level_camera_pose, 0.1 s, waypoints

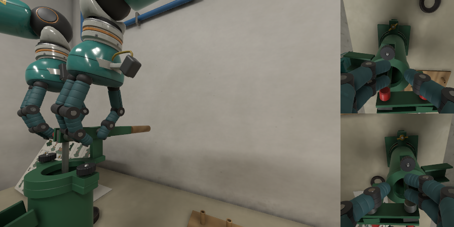R -137 34 217, -16 98 8, -42 0 -91, 18, tips 0 -18 145, 12 17 147, -12 17 147. L -234 35 261, 14 99 -7, 43 1 90, 18, tips 0 18 145, 12 -17 147, -12 -17 147. Base. Head 25 0. Camera 355, 0 0 100, 100 0 0
R466509304484598508458500409018t500500500i500500500m500500500 L442509315514599493543501590018t500500500i500500500m500500500 B500500500 E500500

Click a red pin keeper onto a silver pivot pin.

R464509305484598508459501409018 L443509314515599493541501591017i500501499 E496505
